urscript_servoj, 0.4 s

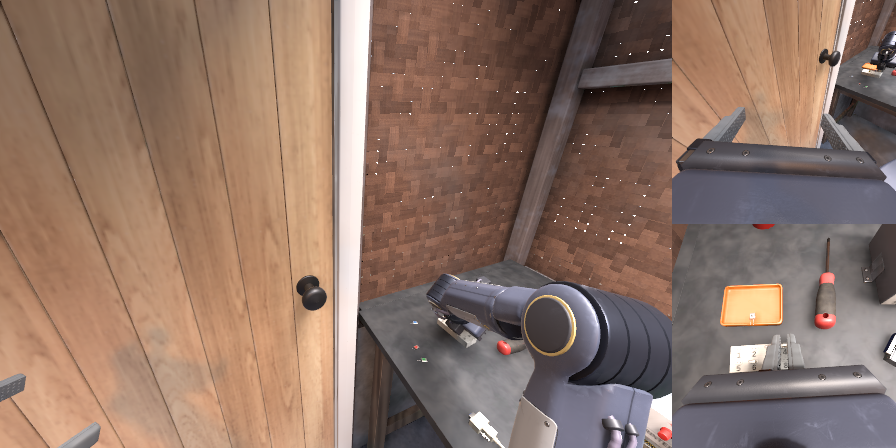R joints 7 21 -15 95 116 -51 93, 471 -522 840, 14 -62 -77, -97 -23 0, 9. L joints -4 -45 -9 122 25 48 113, 310 235 1081, 81 -48 -33, -55 -81 -20, 110. Torso joints 329. Base. Camera 60 -25 1379, 89 -24 -40, -26 -97 0
servoj([0.1156, 0.3589, -0.2613, 1.6587, 2.0202, -0.8820, 1.6274]) # right
rq_move(235) # right
servoj([-0.0636, -0.7772, -0.1553, 2.1285, 0.4430, 0.8361, 1.9647]) # left
rq_move(0) # left
set_torso([0.329])
set_base([0.000, 0.000, 0.0000])

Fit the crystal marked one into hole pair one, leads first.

servoj([0.1006, 0.3490, -0.2402, 1.5941, 2.0640, -0.9468, 1.5633]) # right
rq_move(255) # right
set_base([0.000, 0.000, 0.0003])
